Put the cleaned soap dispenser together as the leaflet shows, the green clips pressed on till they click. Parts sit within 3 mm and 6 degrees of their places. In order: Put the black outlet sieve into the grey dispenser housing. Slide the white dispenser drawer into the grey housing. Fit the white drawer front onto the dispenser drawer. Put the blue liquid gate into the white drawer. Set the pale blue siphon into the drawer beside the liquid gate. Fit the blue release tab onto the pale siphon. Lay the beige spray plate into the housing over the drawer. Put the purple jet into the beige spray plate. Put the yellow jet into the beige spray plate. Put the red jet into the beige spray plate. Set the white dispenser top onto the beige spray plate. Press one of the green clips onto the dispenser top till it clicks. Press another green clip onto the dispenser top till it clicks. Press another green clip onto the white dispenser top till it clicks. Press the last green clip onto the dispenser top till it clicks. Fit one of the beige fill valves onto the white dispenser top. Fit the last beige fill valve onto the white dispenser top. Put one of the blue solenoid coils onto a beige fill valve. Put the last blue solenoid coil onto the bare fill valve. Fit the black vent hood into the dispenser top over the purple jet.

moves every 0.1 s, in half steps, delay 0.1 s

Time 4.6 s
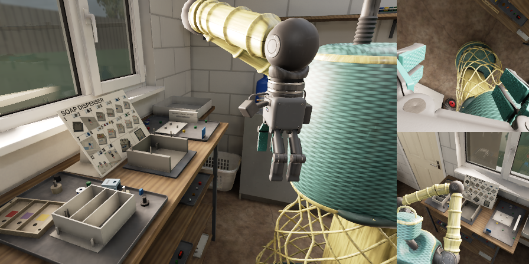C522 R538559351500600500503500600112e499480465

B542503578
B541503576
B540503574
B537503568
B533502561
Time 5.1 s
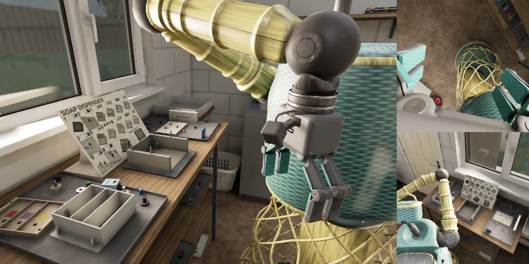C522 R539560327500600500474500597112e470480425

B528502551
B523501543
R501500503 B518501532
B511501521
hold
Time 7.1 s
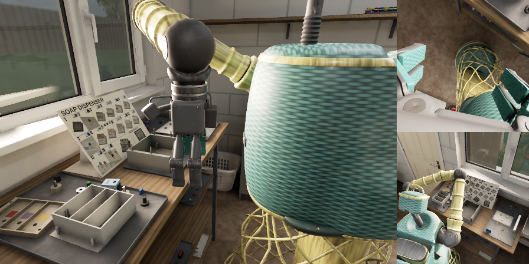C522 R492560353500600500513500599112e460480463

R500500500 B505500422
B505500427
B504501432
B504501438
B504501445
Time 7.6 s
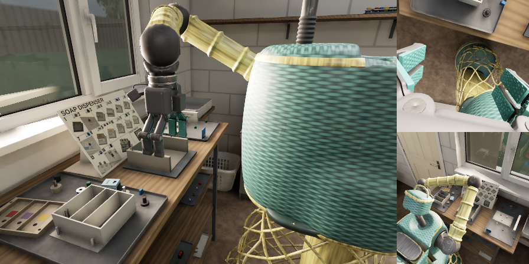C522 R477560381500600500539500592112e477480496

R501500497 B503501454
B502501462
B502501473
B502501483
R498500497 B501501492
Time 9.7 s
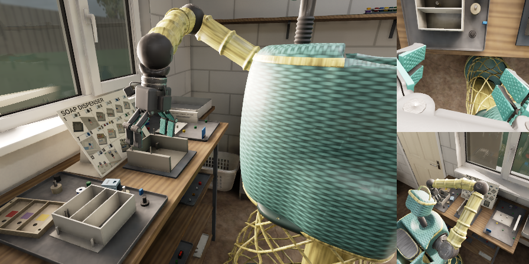C522 R465563393487599494557512581112e492479512

R455514474486508523500e503488489
R453512470484508524500e503486486
R452512468481506523500e505484485
R452508464480504524500e507482484
R453508463478502525500e506484482
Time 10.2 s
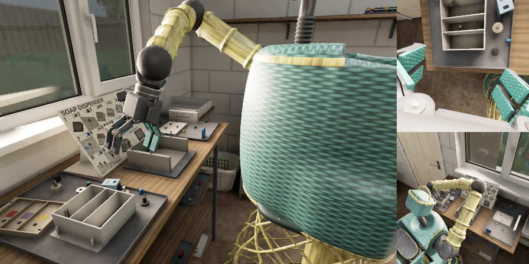C522 R452567385467593482558535574112e492475508

R459506460477498524500e506482482
R465504458473496521500e506482482
R471502457474492519500e507482481
R477502455474488519500e506482480
R486500455473484514500e506484480
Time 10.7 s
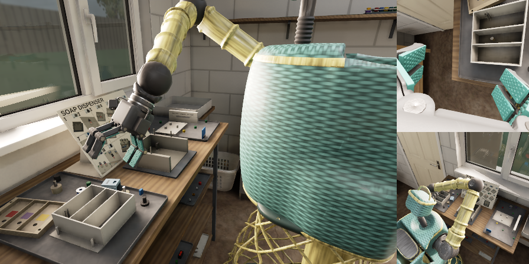C522 R442568374451579462547560565112e494471502

R496498455476482510500e505486485
R507496458476478508500e506488487
R517494459477474505500e504490491
R525494461479472501500e503494493
R532492464482472497500e502496496
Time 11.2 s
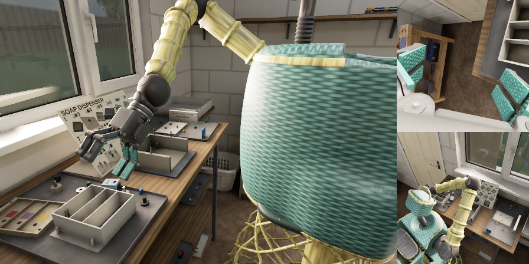C522 R443567363456564437530576557112e495467497

R538492470485472495500e502498499
R542492474487470494500e499500503
R545496481490468492500e499502503
R548502489496468490500
R549508500503470489500
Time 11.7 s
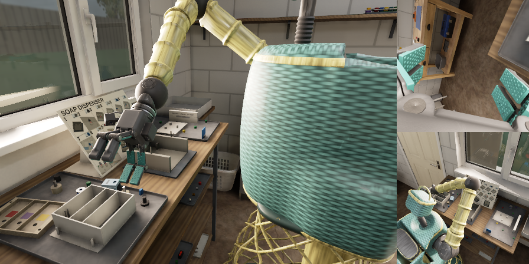C522 R454566356478558421518582555112e496466496

R547514508507472489500e499500503
R546520516513472490500e501500502
R541526524517474489500e499502503
R536532534520476490500e499502503
R531534542524478492500e501500502
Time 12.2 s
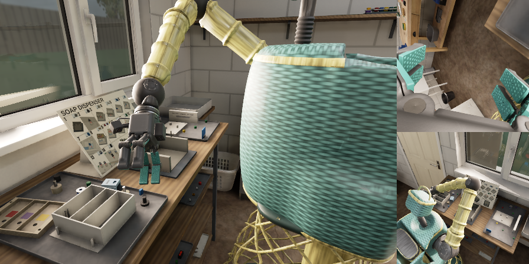C522 R466571359503567425511574566112e496466498

R525536548526482493500e500500500
R516536552530484495500e500500500
R509534556531488497500e500500500
R504534559532490499500e502498499
R497532560532492502500e501498497
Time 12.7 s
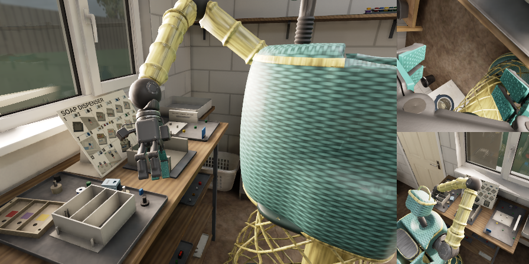C522 R471581373516582446503554584112e496467499

R490530560533494503500e501498497
R485526559532498506500e501498497
R481522557530500507500e502498499
R478516556529500508500e502498499
R476514552527502509500e501496497
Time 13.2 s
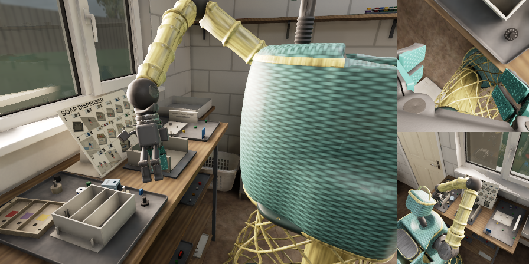C522 R468588389514595472498529596112e496467499

R476510548525502510500e501496497
R476508541522502510500e501498497
R478506537520504509500e502498496
R480504532515504509500e502496496
R482502528514502508500e502496499
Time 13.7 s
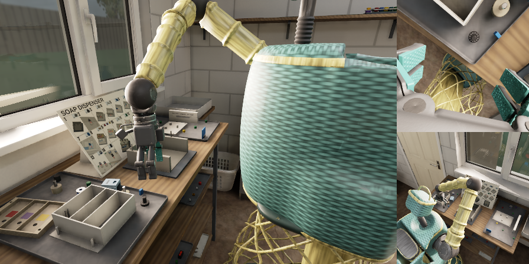C522 R462591401506599491500509600112e496467499

R486500523511502507500e501498497
R487500517509502506500e502498499
R491500512508502505500e501498497
R495500508
hold
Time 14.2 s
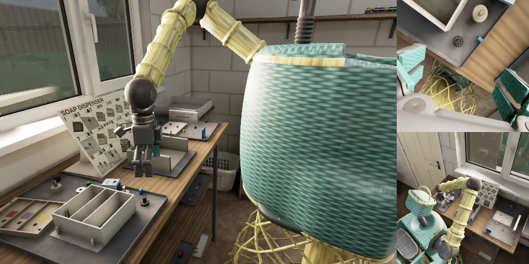C522 R458591407500600500501500600112e496466499

hold
hold
R500516496500500500460
R499532491500498500460
R497540488500498500460e481518481
R497540488500500500460e481520481
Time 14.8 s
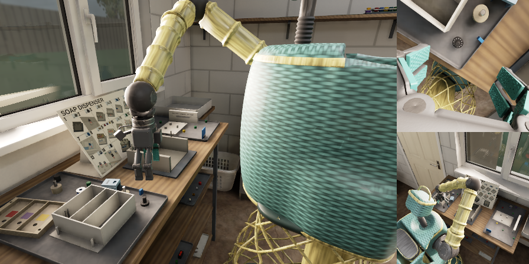C522 R458594406500600500501500600094e494468497

R498540489500500500460e481520481
R498540489500498500465e480520479
R498540489e482518478
R498540489e485518479
R498540489e483520480
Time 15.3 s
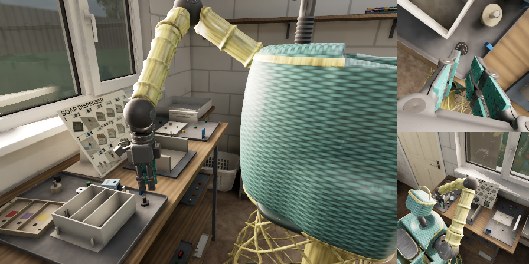C522 R457605403501600500500500600022e489473492

R497540492e484520482
R500540496e485518483
R502536499e489516486
R500522500e493508493
R500508500e499502498
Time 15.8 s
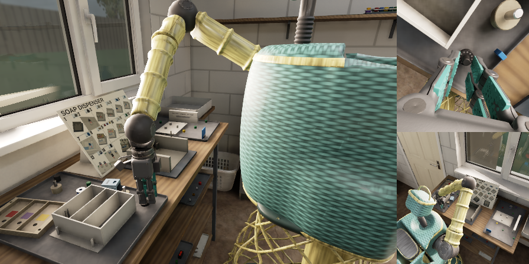C522 R457616401501600500500500600022e485479487

Re501498502
hold
R500498500498500501478
hold
hold
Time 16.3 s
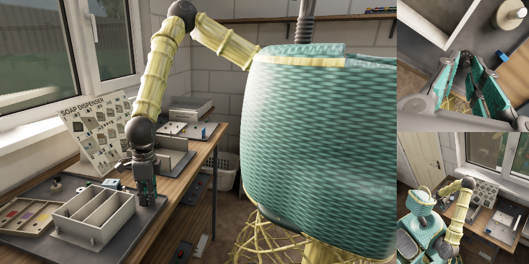C522 R457617401500600500500500600022e485479486

R502500499
R502496499
R500474500
R500444500e519474519
R499412503e530462533
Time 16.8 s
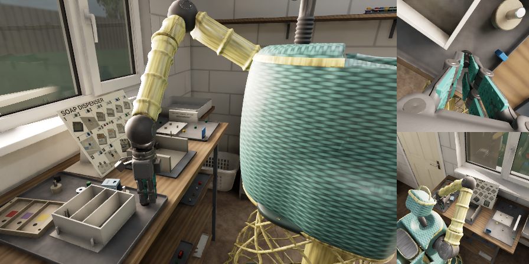C522 R457615401500600499500501600011e486478487

R498394513e540454546
R489408551502506499500e545460569
R481434592502512499500e546470589
R477458618500516500500e546482601
R475474626500516500500e547488598
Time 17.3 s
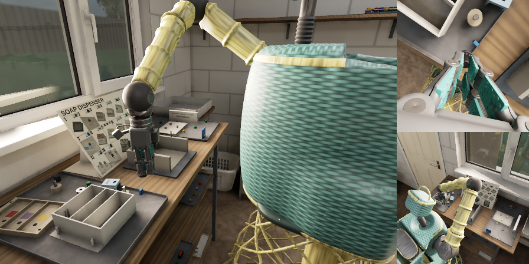C522 R455592411500600500504500600011e496467502

R475482626500516500500e548496593
R474482625502516499500e549498587
R474484625502514499500e551500582
R473486627503516501500e550502577
R472486626503516501500e551504574
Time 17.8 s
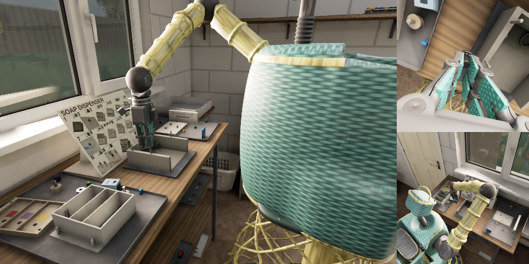C522 R448587445500600499518501598011e510466528

R474492625500516500500e548510569
R475510619500514500500e538518561
R478528605503512501500e524524551
R485542571503510501500
R492546533
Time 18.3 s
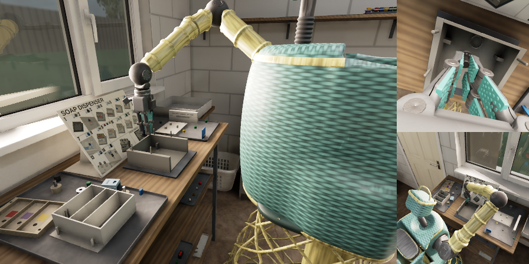C522 R442588478500600499531501595011e521470546

R496530509
hold
hold
hold
R498512501
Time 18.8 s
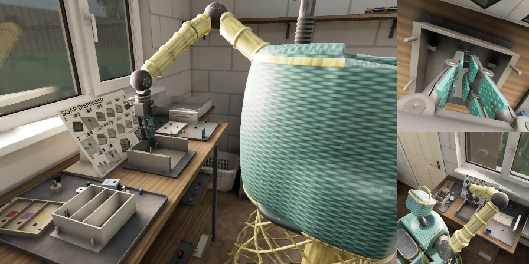C522 R441594482500600500534500594011e520473548

R498522504
R498534504e488518503
R498540501e482520502
R500544500e480520498
R499542498e482518497
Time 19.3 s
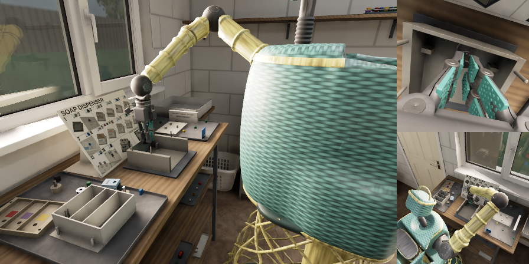C522 R440601483500600500534500594011e517476548

R502542499e482520497
R502534499e485516498
R500520500
hold
hold
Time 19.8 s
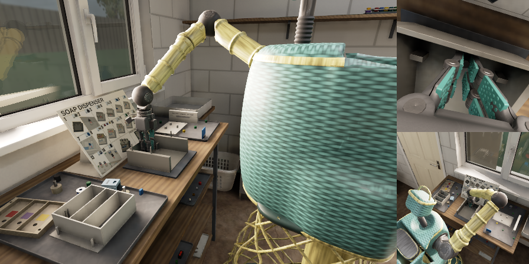C522 R440610483500600500534500594011e513481547

hold
hold
R500506500
R500514500
R500516500
R499514498
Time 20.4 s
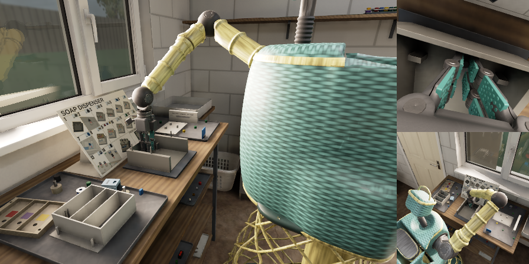C522 R441612483500600500534500594011e512481547

R499512498
R502510499
R500506500
hold
hold
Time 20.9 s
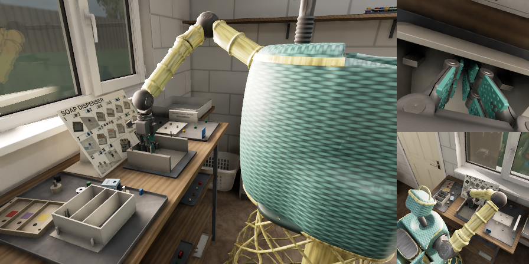C522 R440615483500600500534500594011e511482546

R500502500500500500540
R500502500500500500540
R500502500500500500540
R500500500500500500529
hold
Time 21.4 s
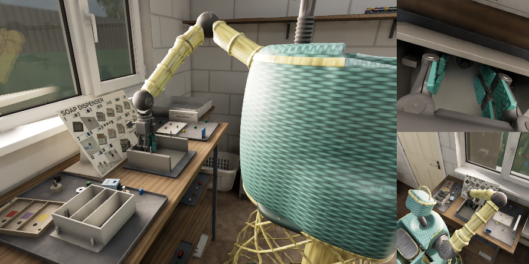C522 R440615483500600500534500594056e511482547

hold
R502486499
R502460499e518480503
R500428500e532468506
R500400500e542458507
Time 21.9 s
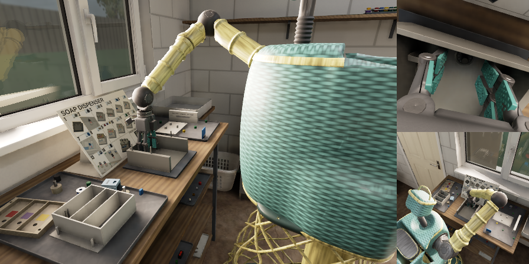C522 R440609483499600500534500594058e512480547

R499390487502496499500e540454501
R496394467502486499500e525462491
R488422435500470500500e497478476
R479456402500456500500e462496458
R477486380501446497500e436514443
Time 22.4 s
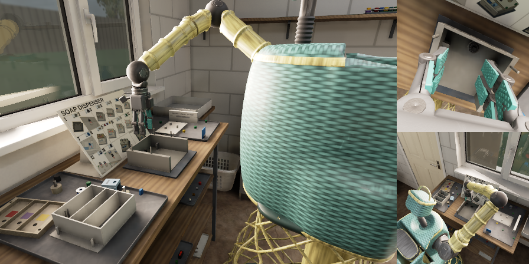C522 R439584474499600500519500598058e520470545

R476498374499444498500e430522437
R478502373500444500500e431526434
R479504374500442500500e432530432
R477506375498442501500e432534429
R477506375498444501500e436534427
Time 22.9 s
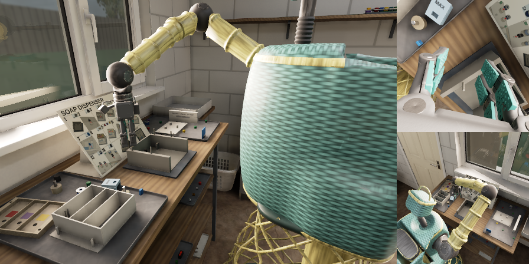C522 R433584440500600501467499594058e502476528

R479504374498444501500e438536423
R479504374498444501500e442540418
R478508377500444500500e445544414
R477514375500444500500e447548411
R477524380498446501500e451550410
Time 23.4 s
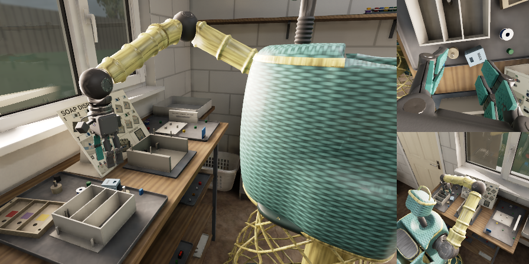C522 R427585407500600501424500565058e486486506

R481540389498450501500e456554414
R486548417498460501500e466550430
R491552451498478501500e477542460
R496540482498492501500
R500520496
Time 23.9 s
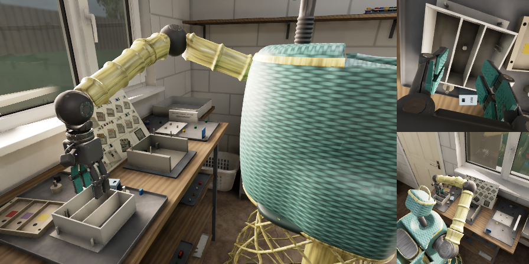C522 R423596384501600500406500535058e475499486

hold
hold
hold
R499514503
R499530503
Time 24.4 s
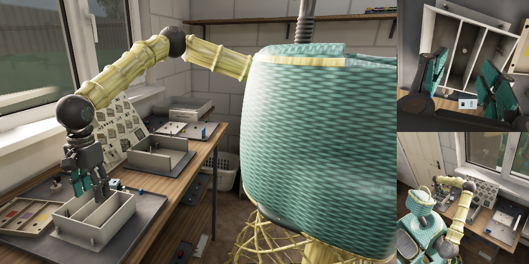C522 R422598384500600500406500535058e474501485

R501540502
R500540500e492524498
R500538500
R500536500
R500522500
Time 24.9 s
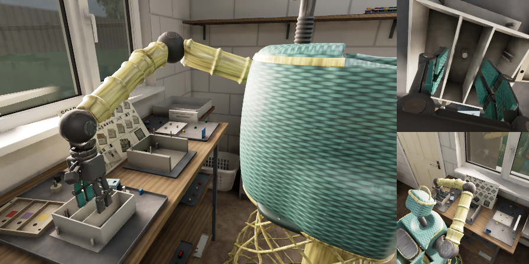C522 R422608384500600500406500535058e473506485

hold
hold
hold
hold
R502500499500498500460
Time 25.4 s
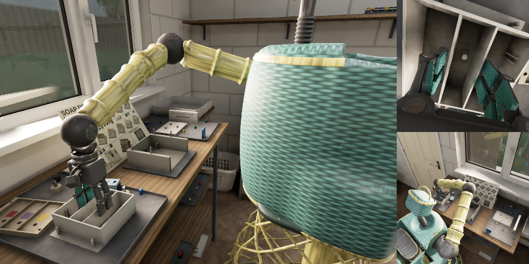C522 R422610384500600500406500535058e472507484

R502500499500498500460
R500500500500500500460
R500500500500502500460
R500500500500500500490
R500500500500500500490
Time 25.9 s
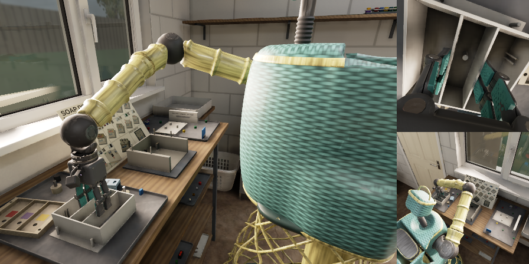C522 R422610384500600500406500534048e472507484

R500486500500500500490
R501464502e507482507
R505436508500496500500e513470520
R511412526500488500500e519458538
R519406549500476500500e526454561
R531418573500464500500e532460586
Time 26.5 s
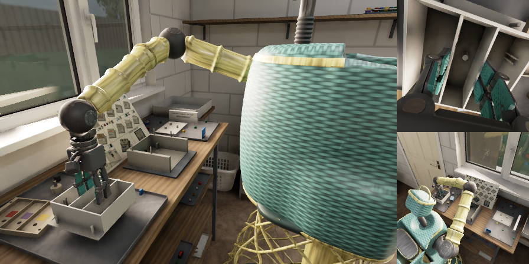C522 R423598387500600500405500530048e475500488

R539438593500456500500e537472602
R543454603500450500500e540482610
R544468609502446499500e544492612
R544474609501446497500e546500613
R547480610501446497500e551506612
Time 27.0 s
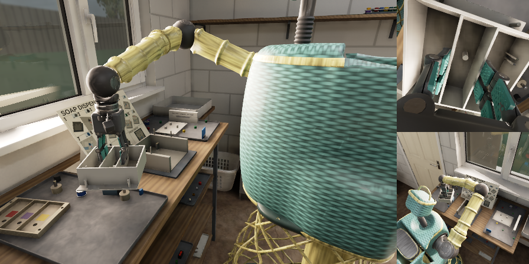C522 R433582411499600500401499489048e485493515

R545480611502446499500e556508609
R545482611502446499500e561510606
R547482610501446497500e567512604
R547482610501446497500e573514603
R545482611502446499500e578518600
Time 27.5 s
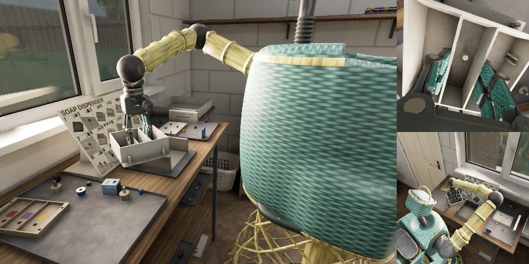C522 R445577440499600500418499443048e501495544

R544484609502446499500e581520593
R544490605502448499500e582524586
R539500593500454500500e575530576
R534512582500460500500
R525530560501470497500
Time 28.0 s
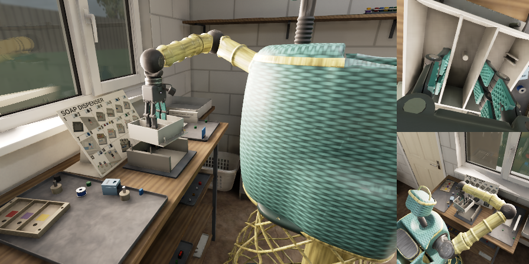C522 R457574468499600500453499412048e522502568

R512546528501484497500
R501554506e495532508
R499552498e488534503
R500536500
R503514501
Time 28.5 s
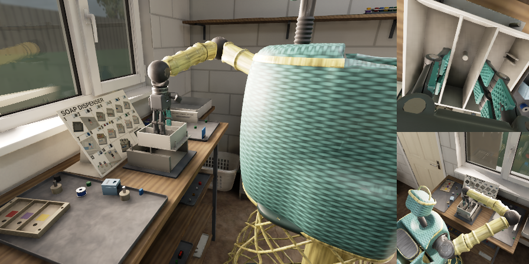C522 R460586476500600500466500406048e527510575

hold
hold
hold
hold
R502504499497500502500
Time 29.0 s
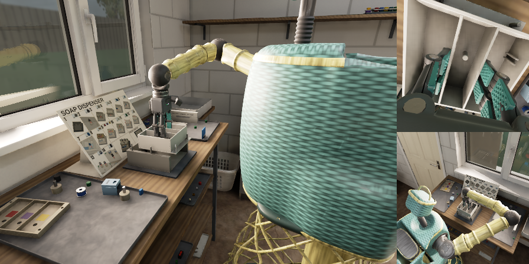C522 R460588476500600500466500406048e526511575

R502510499492500503500
R503512501
R502510503
R501510502
R499512498503500501500
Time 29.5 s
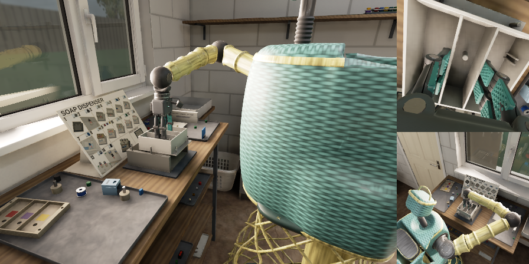C522 R461591477499600496466496406048e528513577

R498520497504500500500
R499530494506500499500e479510489
R500536496e480520491
R499538498502500499500e488518496
R500536500e493518500
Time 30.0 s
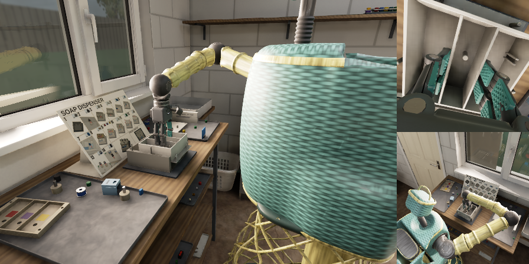C522 R460599476499600500466500406048e524516575

R502536499e493522500
R499530498e493518500
R497522499e496512500
R498510501e497506499
hold
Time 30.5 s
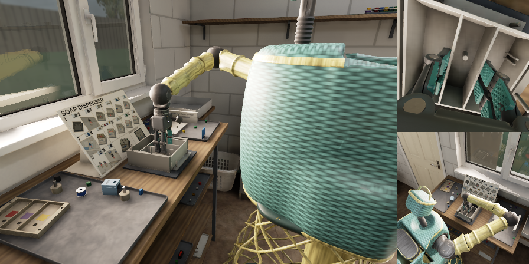C522 R460607476500600500466500406048e522520575

hold
R499498498
R499500498500500500510
R499500498500500500508
hold
hold
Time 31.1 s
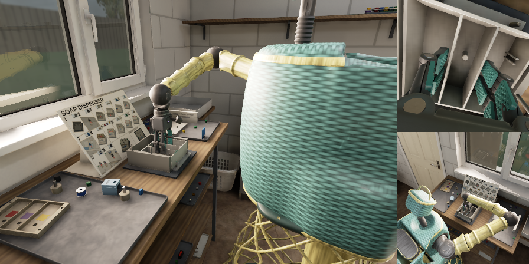C522 R460608476500600500466500406056e522521575

R500496500
R500474500
R500446500e514470503
R502416503500504500500e521458503
R503402517500510500500e532450506
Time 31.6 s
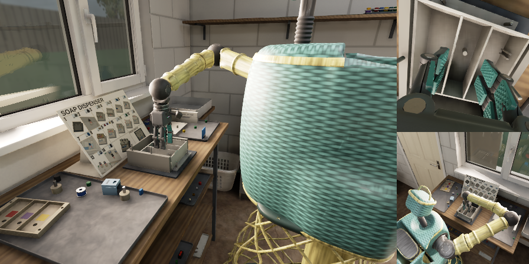C522 R460600476500600500466499406056e523517575

R504422549500532500500e554460523
R508456582500554500500e575478538
R510480600500566500500e579494540
R511492601500568500500e577500537
R509496598502568499500e576498535
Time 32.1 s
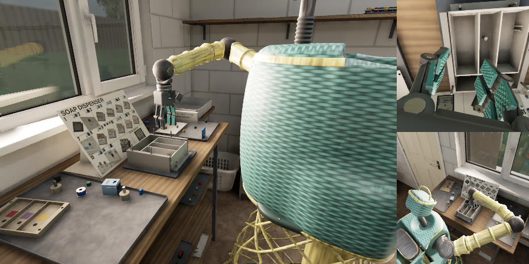C522 R462585494499600500431499428056e539509582

R509498598502568499500e573500530
R509500598500566500500e571504527
R510502600500566500500e570506525
R509502598500566500500e565508521
R511502597502566499500e564508519
